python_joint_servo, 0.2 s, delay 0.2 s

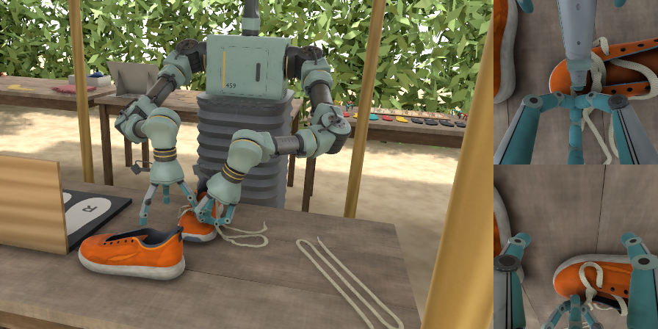R joints 54 16 -53 81 99 -129 -53, 544 -91 56, 0 6 -100, -85 52 3, 142, tips 0 -82 146, 71 41 146, -72 41 146. L joints 61 20 -70 75 104 -87 98, 552 18 47, -3 -42 -91, -90 -38 20, 0, tips 0 6 134, 6 -5 134, -5 -3 134. Torso joints 398. Base. Camera 1478 313 535, -93 -19 -32, -22 97 5
right.servo_j([0.945, 0.278, -0.932, 1.421, 1.727, -2.251, -0.933])
right.gripper.move(0.142)
right.move_thumb(0.000, -0.082, 0.146)
right.move_index(0.071, 0.041, 0.146)
right.move_middle(-0.072, 0.041, 0.146)
left.servo_j([1.065, 0.346, -1.221, 1.307, 1.822, -1.517, 1.710])
left.gripper.move(0.000)
left.move_thumb(0.000, 0.006, 0.134)
left.move_index(0.006, -0.005, 0.134)
left.move_middle(-0.005, -0.003, 0.134)
torso.move(0.398)
base.move(0.000, 0.000, 0.000)

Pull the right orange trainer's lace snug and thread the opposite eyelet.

right.servo_j([0.945, 0.276, -0.935, 1.419, 1.724, -2.254, -0.930])
right.move_middle(-0.068, 0.039, 0.148)
left.servo_j([1.054, 0.365, -1.223, 1.336, 1.815, -1.512, 1.717])
left.move_thumb(0.000, 0.000, 0.130)
left.move_index(-0.001, 0.001, 0.128)
left.move_middle(0.002, 0.001, 0.128)
